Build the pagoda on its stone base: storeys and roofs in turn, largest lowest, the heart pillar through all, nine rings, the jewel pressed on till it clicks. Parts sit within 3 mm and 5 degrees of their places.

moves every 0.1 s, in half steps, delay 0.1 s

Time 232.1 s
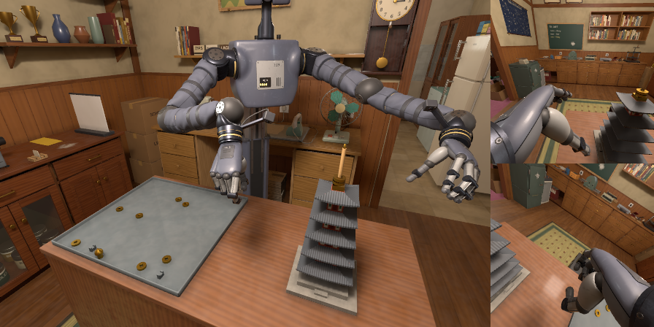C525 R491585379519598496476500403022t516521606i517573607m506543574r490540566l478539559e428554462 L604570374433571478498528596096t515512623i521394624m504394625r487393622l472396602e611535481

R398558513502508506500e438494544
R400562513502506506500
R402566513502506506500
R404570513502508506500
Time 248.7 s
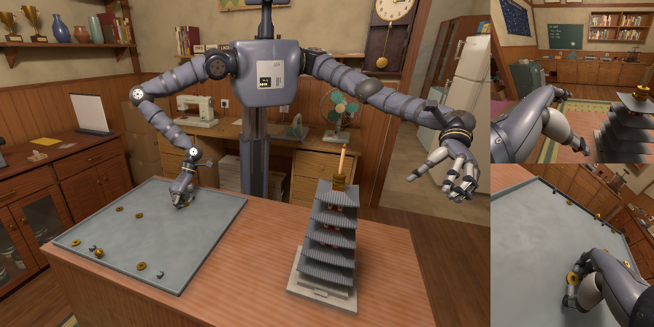C525 R436643458506600496445500416012t517527607i518564608m506544574r490541566l479539559e392541504 L604570374433571478498528596096t515512623i521394624m504394625r487393622l472396602e611534481

Rt500503498i500497498m500500497r500500497l500500498
R500500500i500496498
R500482500t501505499i501495499m500500497l501500497
R500462500t500504499i501495498m500500497r500500497
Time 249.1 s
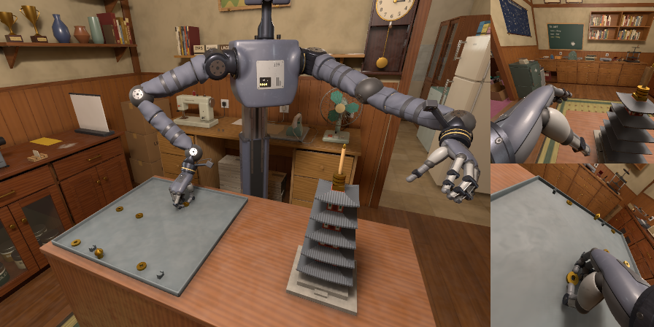C525 R436642458506600496445500416011t517528606i518564608m506544571r490540563l479539557e392540504 L604570374433571478498528596096t515512623i521394624m504394625r487393622l472396602e611535481

R506440496m500500497l501500498
R512424490m500500497r500500497l500500498
R524410482500498500500
R534400472500496500500m500500497r500500497l500500498
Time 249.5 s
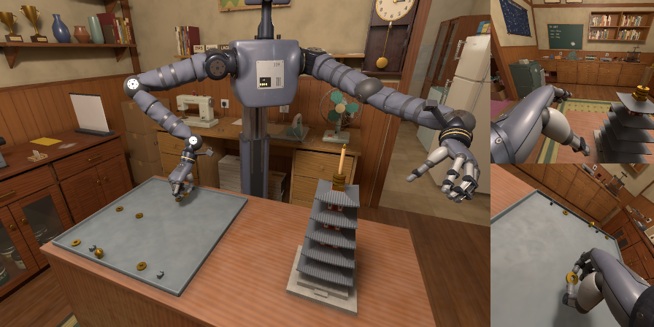C525 R439626456506600496446500416011t518528607i518564608m506544568r491540560l479539555e389529500 L604570374433571478498528596096t515512623i521394624m504394625r487393622l472396602e611534481

R546398464500496500500
R556402456500496500500m500500497r499501497l500501498
R564408452500496500500
R568414448500496500500m500501498l500501499
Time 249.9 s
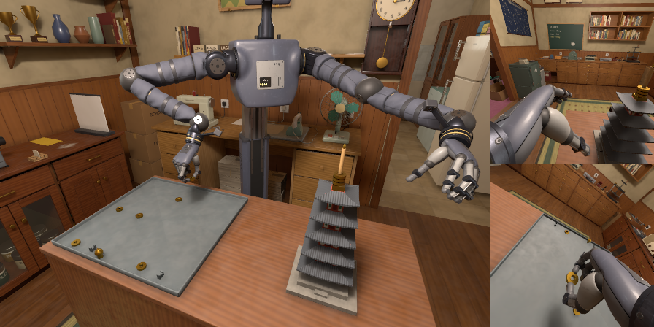C525 R451604447506600496448499414010t517528607i518564608m506544564r490541557l479540552e390527497 L604570374433571478498528596096t515512623i521394624m504394625r487393622l472396602e611534481

R572418444500496500500
R576424443500494500500m500501499r500501499l500501499e550594450
R578428439e568588428
R580430437500496500500
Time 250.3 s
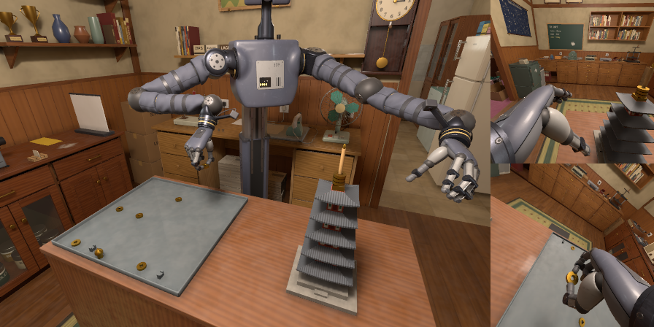C525 R467586434506600496451500413011t517528607i518564608m506545563r490542556l478541551e401546486 L604570374433571478498528596096t515512623i521394624m504394625r487393622l472396602e611535481

R582434437500496500500r500502499
R584438437500496500500
R586440437498496500500e595504409
R586440435498496500500e581462409
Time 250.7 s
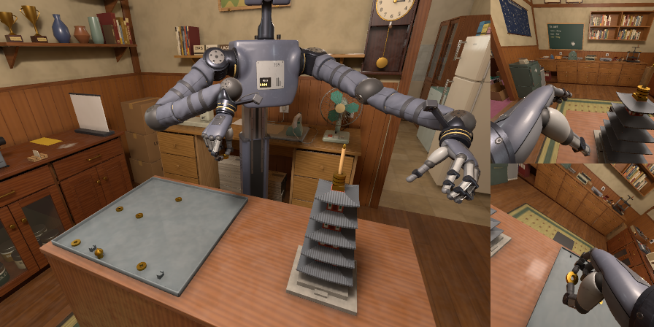C525 R489571418506600497455500411011t517528607i518564608m506545563r490543556l478541551e423554466 L604570374433571478498528596096t515512623i521394624m504394625r487393622l472396602e612535481

R586442435498496500500e577444415
R586446433498496498500e579444427
R588448433500496498500e574432435
R590448433500496498500e568414442
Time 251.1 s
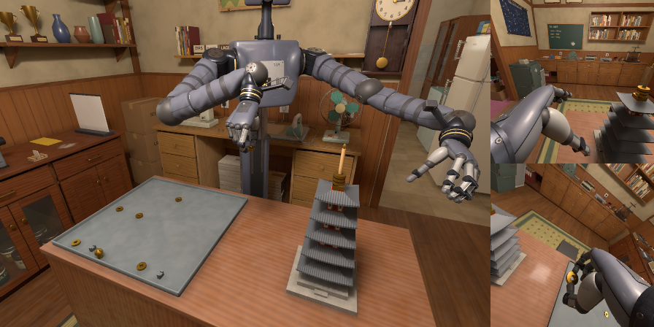C525 R509559403506600497458500409011t518528607i518564608m506545563r490543556l478541551e441541449 L604570374433571478498528596096t515512623i521394624m504394625r487393622l472396602e612535481

R588450431498496498500e578418453
R588454431498496498500e586444467
R590458431498496498500e596458477
R592460431498496500500e604458485
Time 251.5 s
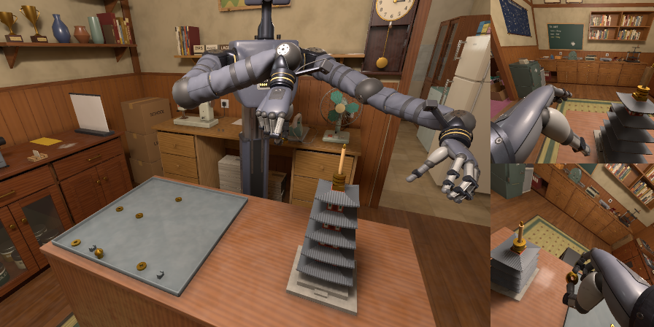C525 R529549388506600497460500408011t518528607i518564608m506545563r490543556l478541551e461526441 L604570374433571478498528596096t515512623i521394624m504394625r487393622l472396602e611535481

R588464433498496500500e604456493
R582470437498496498500
R570478446
R558486456498498498500
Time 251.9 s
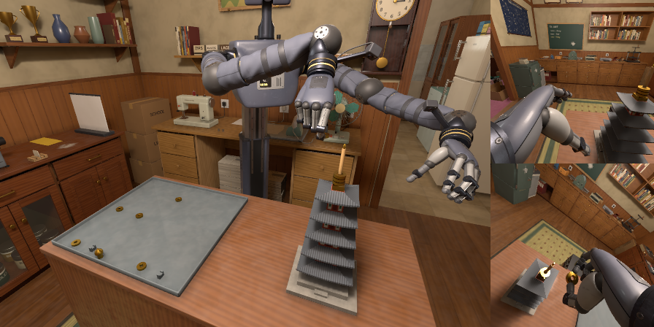C525 R545543376506600498462500407011t518528607i518564608m506545563r490543556l478541551e484516441 L604570374433571478498528596096t515512623i521394624m504394625r487393622l472396602e611535481

R538500468
R522510480
R508510490
hold
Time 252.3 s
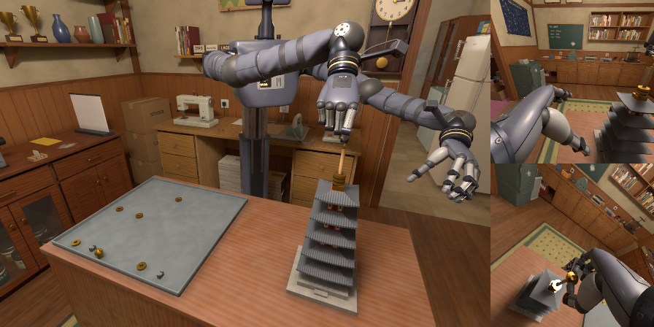C525 R551544372507600497463500407011t518528607i518564608m506545563r490543556l478541551e493513443 L604570374433571478498528596096t515512623i521394624m504394625r487393622l472396602e611535481

hold
R500500500
hold
R500500500
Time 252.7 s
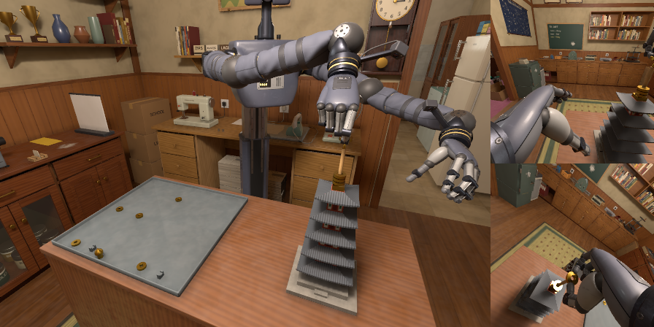C525 R551544371507600497463500407011t517528607i518564608m506545563r490543556l478541551e493514443 L604570374433571478498528596096t515512623i521394624m504394625r487393622l472396602e611535481

R498506500
R498514500
R498522500498500494500
R498528500494500488500
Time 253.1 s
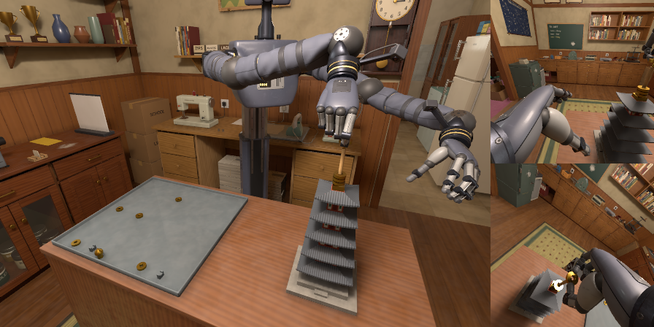C525 R551547371510599496463500407011t517528607i518564608m506545563r490543556l478541551e491516443 L604570374433571478498528596096t515512623i521394624m504394625r487393622l472396602e611535481

R498536500494500488500
R498540500496500490500
R500542500498500492500
R500540500498500494500
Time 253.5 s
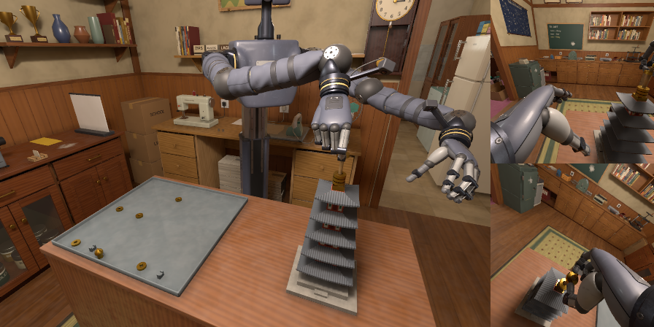C525 R551556371517598493463500407011t517528607i518564608m506545563r490543556l478541551e486524442 L604570374433571478498528596096t515512623i521394624m504394625r487393622l472396602e611535481

R502534500e494514500
R500528500
R498520500
R500516500
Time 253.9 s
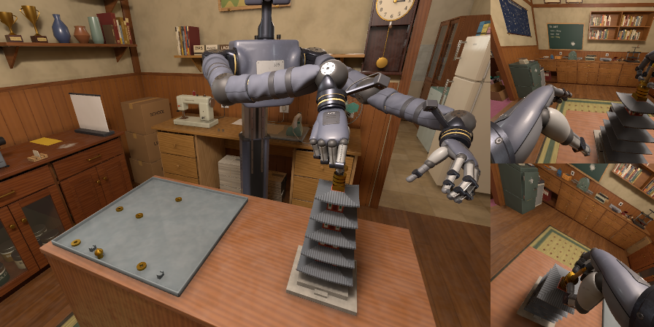C525 R551562371518598493463500407011t517528607i518564608m506545563r490543556l478541551e485527442 L604570374433571478498528596096t515512623i521394624m504394625r487393622l472396602e611535481

hold
hold
hold
Rt499501499i500497499
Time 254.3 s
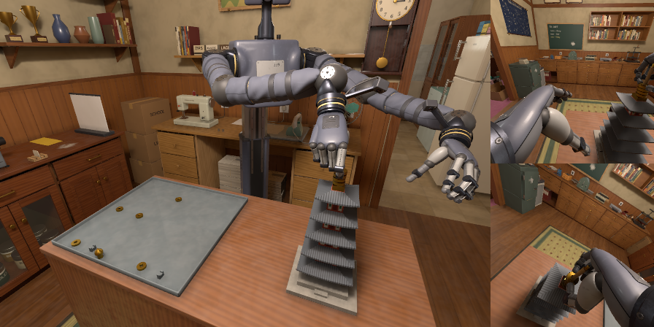C525 R552563371518598492463500407011t517528607i518564608m506545563r490543556l478541551e485527442 L604570374433571478498528596096t515512623i521394624m504394625r487393622l472396602e611535481

Rt500500499i500499500
Rt500498500i500501500
Rt500497500i500503499
Rt500496501i500504500
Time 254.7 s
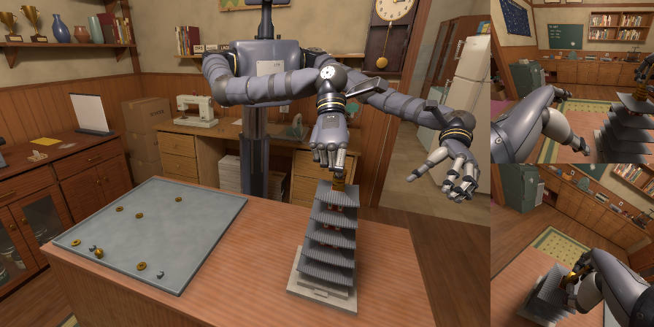C525 R551563371518598493463500407015t517526607i518566607m506545563r490543556l478541551e485527442 L604570374433571478498528596096t515512623i521394624m504394625r487393622l472396602e611535481

Rt499493501i499507500m500499503r500499502l500499501
Rt499495500m500499506r500496504l500499504
Rr500499505l500499503
Rt500500499m500500506r500499503l501499505
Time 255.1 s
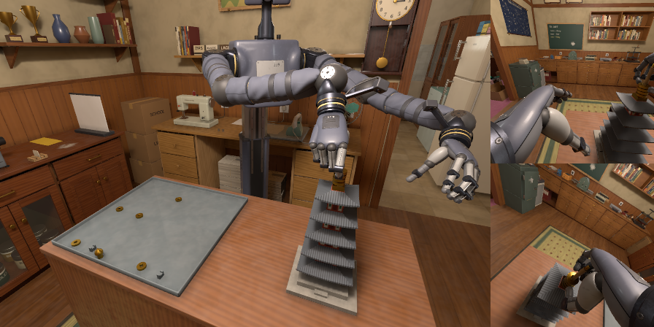C525 R551563371518598493463500407023t517520607i517573608m506544569r490541560l478540554e485527442 L604570374433571478498528596096t515512623i521394624m504394625r487393622l472396602e611535481

Rm500500505r500501505
R494492500m500500504l500500503
R486478498m500500503l500500502
R468472504r500500502
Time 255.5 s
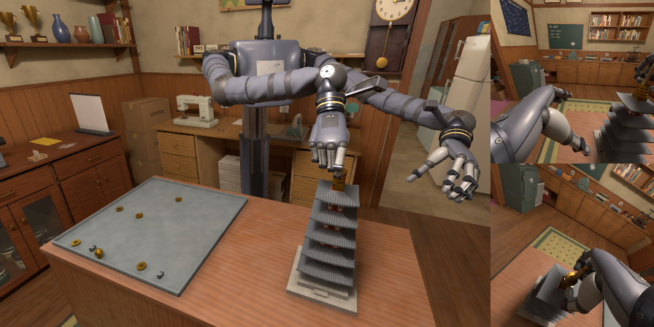C525 R549560371518598492463500407022t517521606i517573608m506544574r490541564l478540558e484526442 L604570374433571478498528596096t515512623i521394624m504394625r487393622l472396602e611535481

R446480518
R424494531500502502500r500499501l501500501
R408504545502504502500r500499501e398520501
R400514557502504502500e388522509
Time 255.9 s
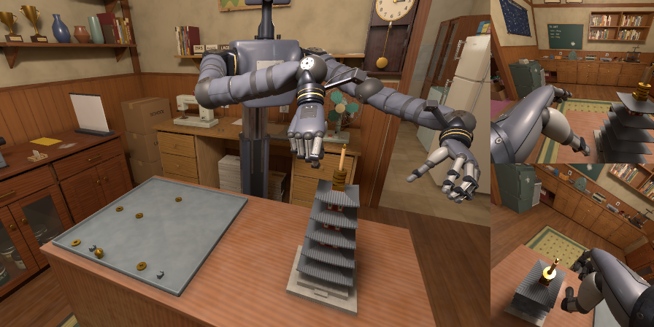C525 R532559378517598492461499408022t517521606i517573608m506544574r490540566l479540559e466530441 L604570374433571478498528596096t515512623i521394624m504394625r487393622l472396602e611535481

R400524565502504502500
R402528567504504502500l500499500
R402532569504504502500
R404534569502504502500
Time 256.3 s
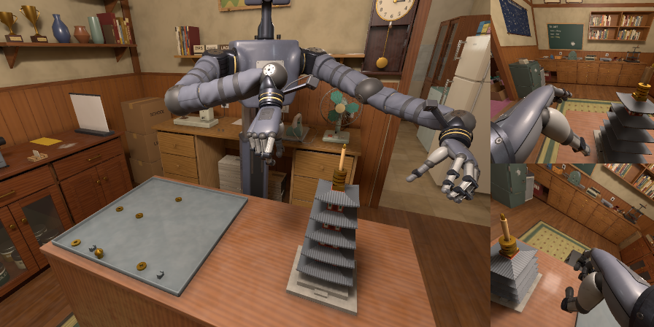C525 R509565393515599492458499409022t517521606i517573608m506544574r490540566l479539559e442536447 L604570374433571478498528596096t515512623i521394624m504394625r487393622l472396602e611535481

R404538569502504504500e400510549
R406540569e404502555
R408542571504502502500e408496561
R410544571504504502500
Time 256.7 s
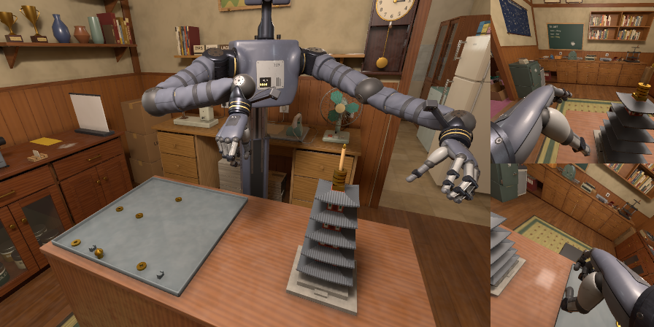C525 R488574409513599493456500410022t517521606i517573608m506544574r490540566l479539559e419537459 L604570374433571478498528596096t515512623i521394624m504394625r487393622l472396602e611535481

R410546571504504502500
R412548571502504504500
R414550569502504504500
R414552569502504502500
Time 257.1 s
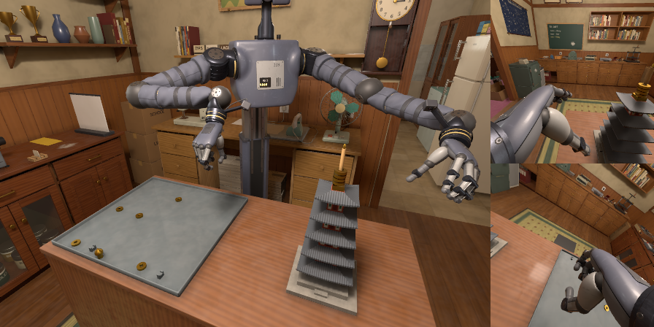C525 R471583422511599494453500412022t517521606i517573608m506544574r490540566l479539559e401532477 L604570374433571478498528596096t515512623i521394624m504394625r487393622l472396602e611535481

R416552569502504502500
R418556571502504502500
R420558571502504502500
R422562569502504502500
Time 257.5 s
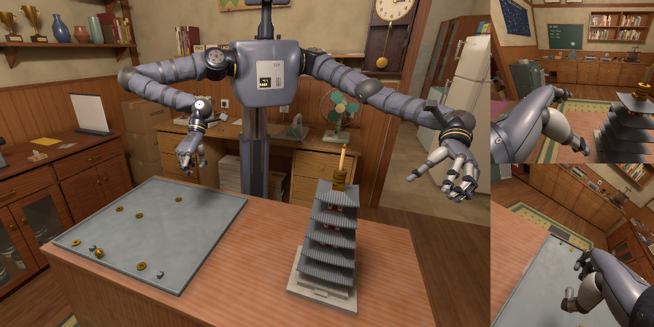C525 R450598440510599494450500413022t517521606i517573608m506544574r490540566l479539559e390519493 L604570374433571478498528596096t515512623i521394624m504394625r487393622l472396602e611535481

R426566567502504502500
R428570567502504502500
R432574568502504504500
R438580564502504504500
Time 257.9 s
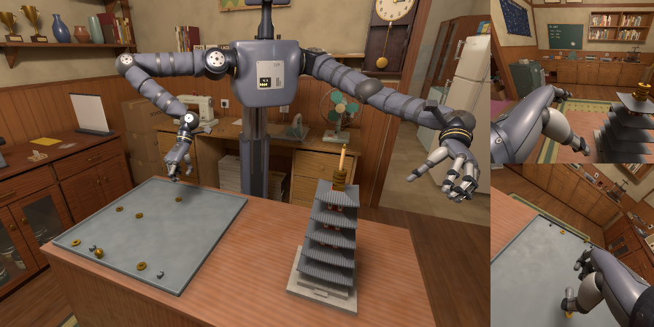C525 R434614455507600495448500415022t517521606i517573608m506544574r490540566l479539559e388511499 L604570374433571478498528596096t515512623i521394624m504394625r487393622l472396602e612535481

R448584560502504502500
R462582552502504502500
R476576540
R490564528
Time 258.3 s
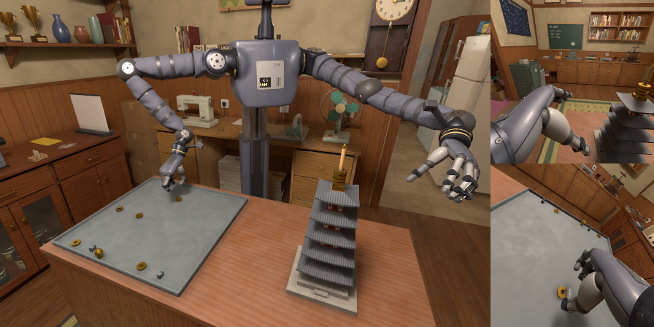C525 R426632465506600496446500416022t517521606i517573608m506544574r490540566l479539559e389519498 L604570374433571478498528596096t515512623i521394624m504394625r487393622l472396602e612535481

R498548516
R500532510
hold
hold
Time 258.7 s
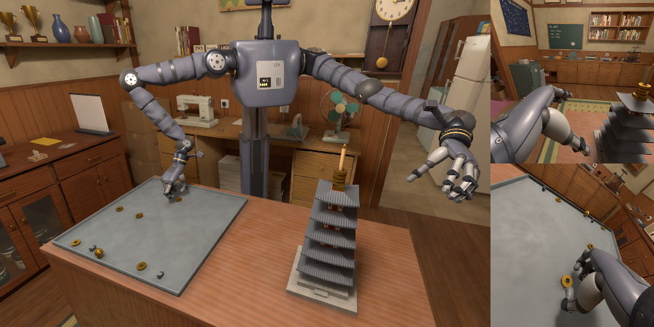C525 R426637467506600496446500416022t517521606i517573608m506544574r490540566l479539559e390525497 L604570374433571478498528596096t515512623i521394624m504394625r487393622l472396602e611535481

hold
R500508500
R500520500
R500524500
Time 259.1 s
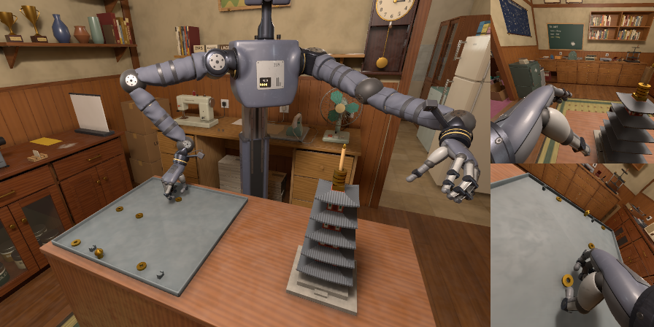C525 R426639467506600496446500416022t517521606i517573608m506544574r490540566l479539559e390527497 L604570374433571478498528596096t515512623i521394624m504394625r487393622l472396602e611535481

R502522500500502500500
R500518500
R500512500
R500506500
